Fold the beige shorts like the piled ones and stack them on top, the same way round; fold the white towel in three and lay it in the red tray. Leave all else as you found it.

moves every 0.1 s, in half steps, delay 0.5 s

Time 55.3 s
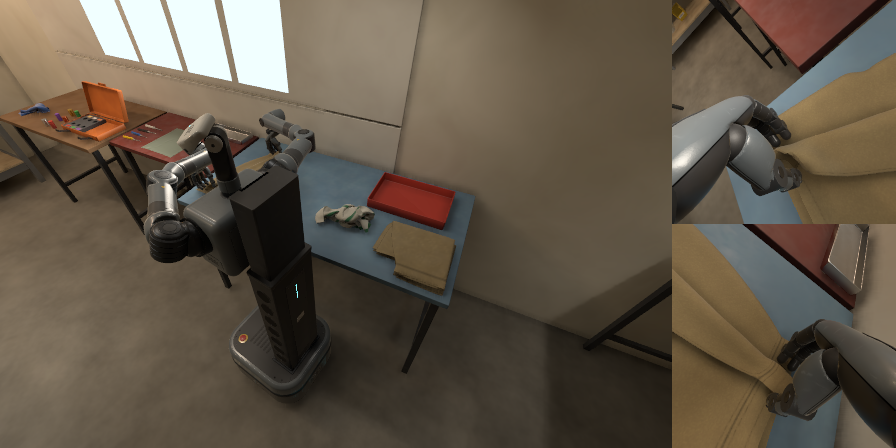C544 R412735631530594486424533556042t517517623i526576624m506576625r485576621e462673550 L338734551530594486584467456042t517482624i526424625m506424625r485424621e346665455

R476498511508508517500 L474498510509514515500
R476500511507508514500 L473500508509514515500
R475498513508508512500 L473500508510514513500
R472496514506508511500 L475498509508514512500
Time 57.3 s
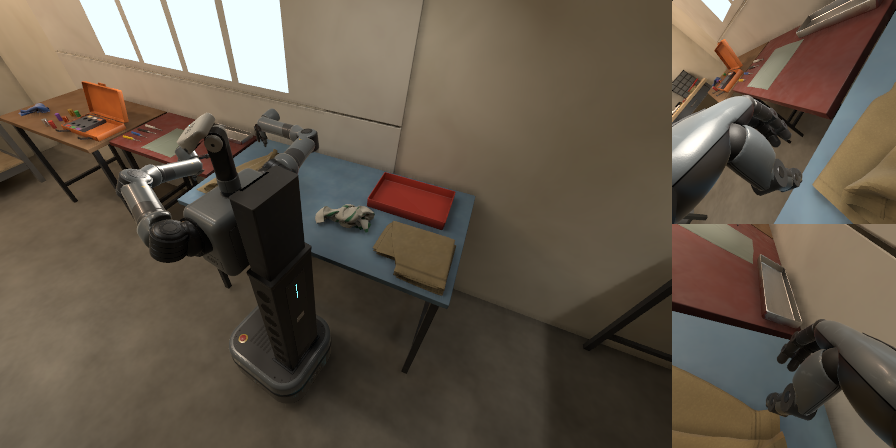C544 R392723640493600503443494582042t517518623i526576624m506576625r485576621e466671549 L318722556489599506557511419042t517482624i526424625m506424625r485424621e331656445

R498478495500506500500 L499478497499504502500
R499486497 L501486498
L500494500500502500500
R500498500
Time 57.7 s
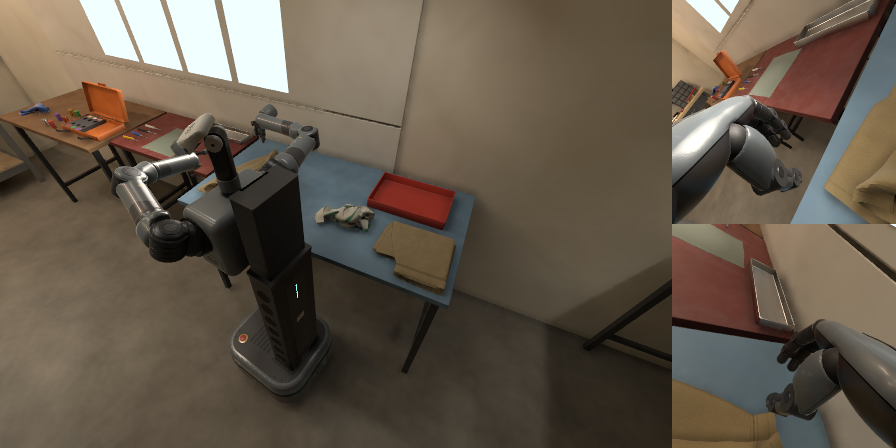C544 R391716638492600503448493585042t517518623i526576624m506576625r485576621e467668549 L318716556487599506552512415042t517482624i526424625m506424625r485424621e329653442

hold
hold
hold
R502498490500498500500t500498500i500503500m500503499r500502500 L513500495498498499500t500502500i500498500m500498500r500498500e504490502
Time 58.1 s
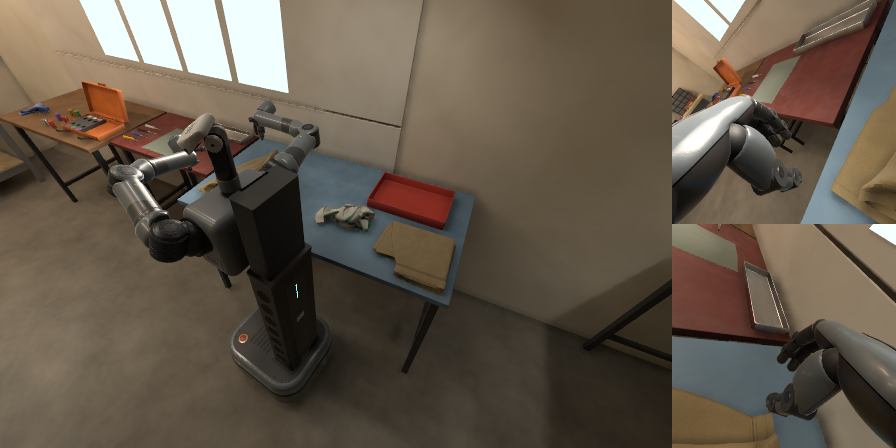C544 R390711638492600503451493587042t517518623i526576624m506576625r485576621e468666548 L318711555487599507549513414042t517482624i526424625m506424625r485424621e328650441

R505500478499496497500t500492500i501508500m500508499r499508500 L527500492497498497500t500508500i501492500m500493500r499492500e504486500
R511500465499496497500t500486500i501513500m500514500r499513500 L542498488498496495500t500513500i501487500m500487500r499487500e503488499
R512498457497494497500t500483500i502516500m500517500r499516500 L553498484496496494500t500517500i502484500m500484500r499484500e504486500
R513498454496492494500t500483500i501516500m500518500r498517500 L558500481494496493500t500518500i502483500m500482500r499485500
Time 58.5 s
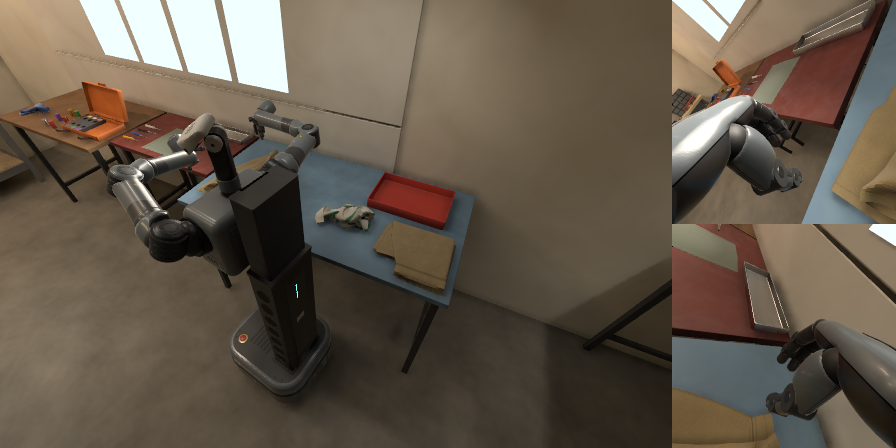C544 R390711638492600503451493587042t517518623i526576624m506576625r485576621e468666548 L318711556487599507548512413042t517482624i526424625m506424625r485424621e328650441

R513500454496492494500t501485499i502517499m500517500r499515500 L557502483494494493500t500516499i502483499m500482500r498482500
R513502454495490496500t501487498i501512499m500513500r499513500 L557502483494494493500t500513498i501488498m500486499r499489500
R513504454495490496500m500507500 L559502484493494491500r499493500
R514504452496490494500 L559502484493494491500m500497500r500496499e512490507
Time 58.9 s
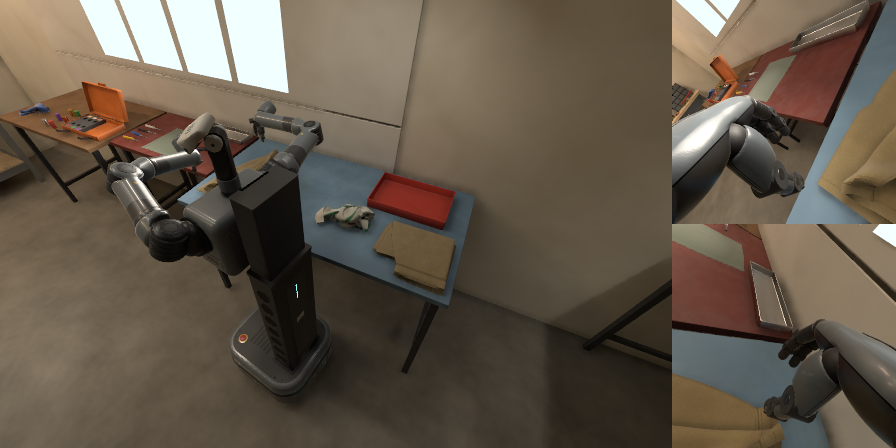C544 R392711632494600503449494586061t517508623i527586624m506586624r484586621e471661547 L325711554490599505551509414060t517491624i527415625m506415625r484415621e329648441

R517502451494490493500 L559504484493494491500i500497499e513492510
R519504451494490493500 L558506486493494491500e515494511
R521506452494490493500 L558508486493494491500
R525510452496490494500 L556508487494494493500
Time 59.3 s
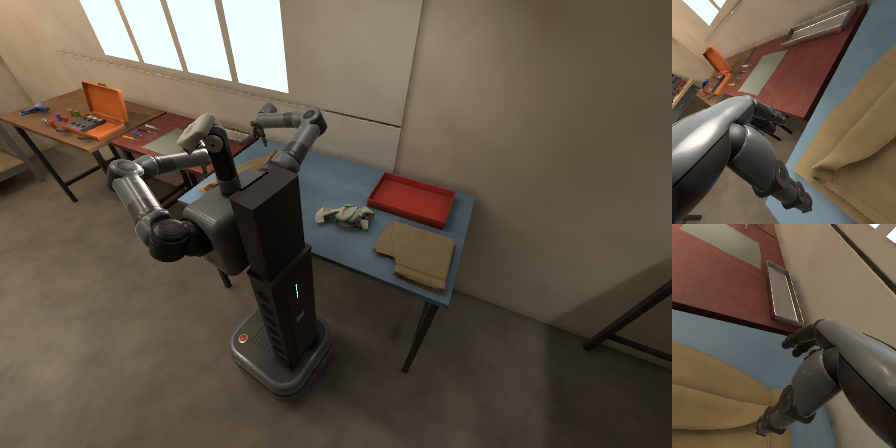C544 R394712622498600500442499582096t517490622i529605624m506606625r482605621e474647542 L338712550495600500555503416096t517510623i529396624m506394625r482396621e330646441

R526514450497492497500 L559514489495496496500
R528520449496492498500 L557520490496496498500
R530524452496492498500 L552524490498496499500
R530528456497492497500 L550528491499496497500e519506517
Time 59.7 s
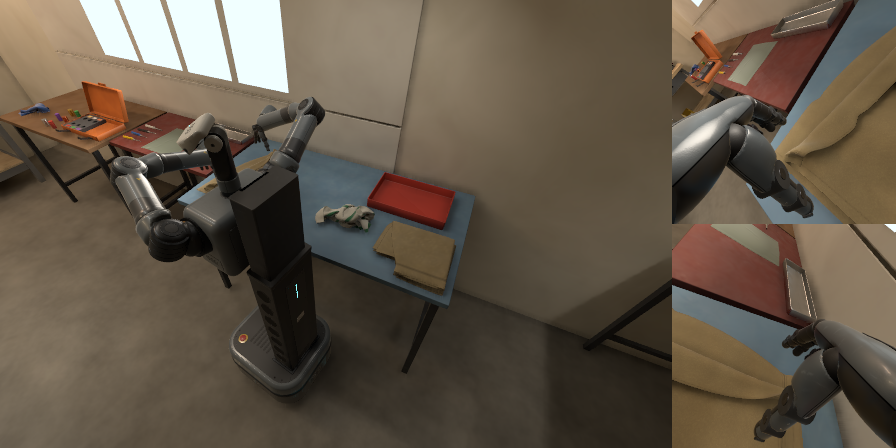C544 R398713611503600496436505577096t517487622i529606624m506607625r482607621e472633535 L351713546502600495559495419096t517512622i529396624m506393625r482393621e333644443

R527534457497492497500 L548532490497496497500e521506518
R523540462497490497500 L543538492497496497500
R521544467497490497500 L535544495496494498500
R513552480496494498500 L526552496498496499500
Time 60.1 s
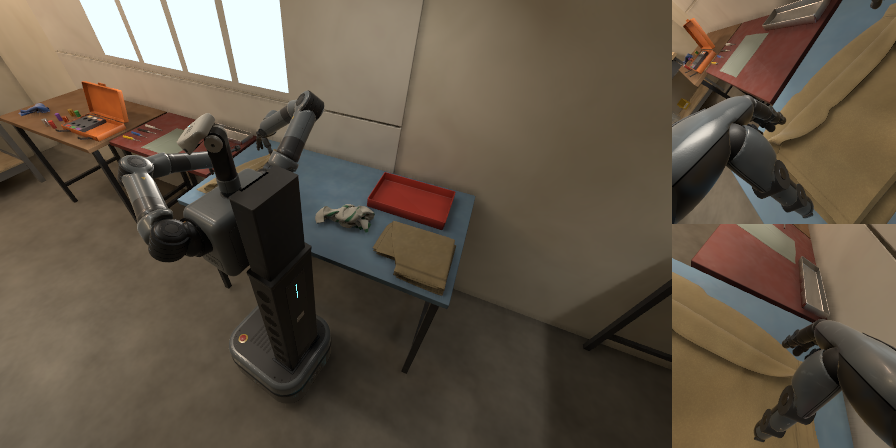C544 R405716600505600495431508572096t517487622i529606624m506607625r482607621e472624528 L363716544505600492562491422096t517512622i529395624m506393625r482393621e336645447

R506552492498498499500 L516556498
R502544496 L507548499
R500530496 L503534499
R500514496 L503518499
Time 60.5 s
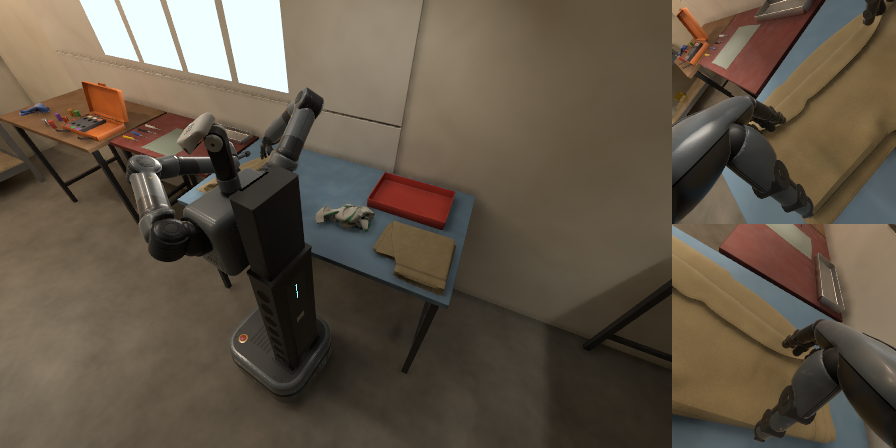C544 R411724591508599493427510567096t517487622i529606624m506607625r482607621e472620525 L374724542508599491564488424096t517513622i529395624m506393625r482393621e341647450

hold
R500500500
hold
hold
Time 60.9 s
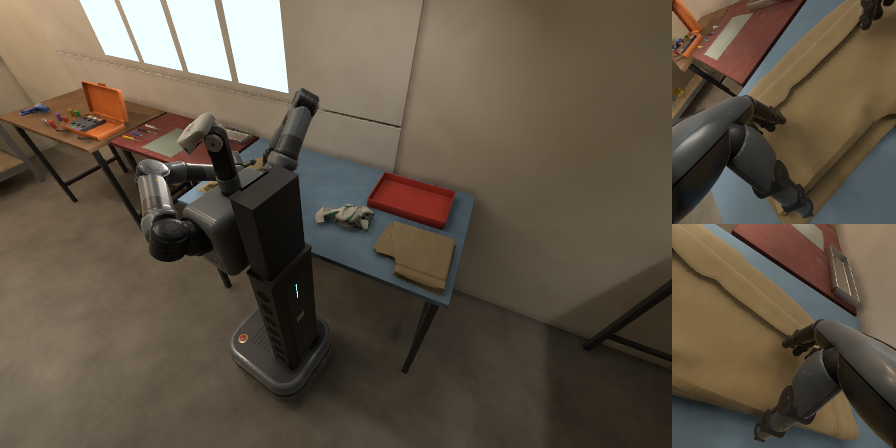C544 R412735589509599492426512566096t517487622i529606624m506607625r482607621e468621528 L376735542508599490565488425096t517513622i529395624m506393625r482393621e343653453

hold
hold
R499494506497502497500 L497496501497500497500
R495492507492500492500e525522507 L491492505492500492500
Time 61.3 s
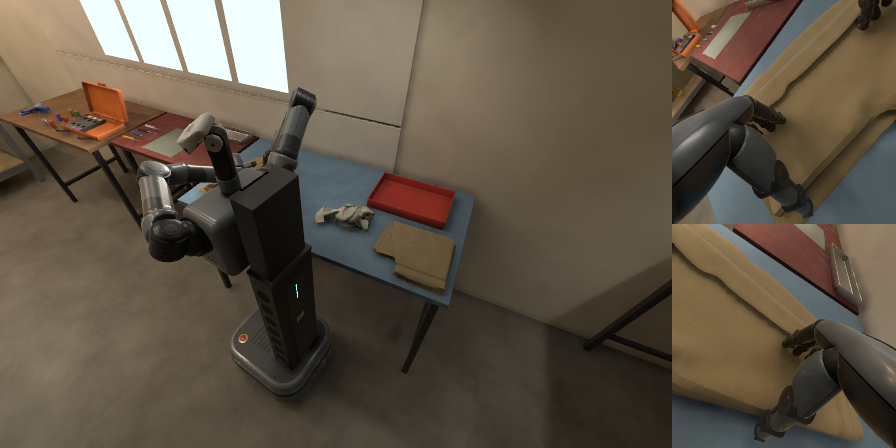C544 R412736589509599492426512566096t517487622i529606624m506607625r482607621e465621529 L377737541508599490565488425096t517513622i529395624m506393625r482393621e343655453

R485492509488498488500e523532517 L484492513489500491500e502500501
R478492515488498486500e519542526 L476494516489502491500
R476494520492500492500 L471496518
R476498520 L471500518499500497500
R476498520 L471498518
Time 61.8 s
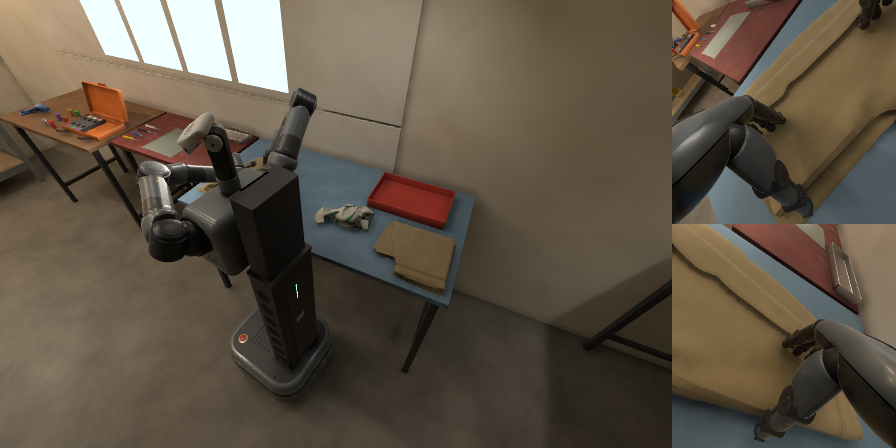C544 R412735589510599492426513566096t517487622i529606624m506607625r482607621e467622529 L377736542509599490565486425096t517513622i529395624m506393625r482393621e343655453

R475498522 L471500518
R475500522 L471502518
R475502522 L471502518
R475500522 L469500517
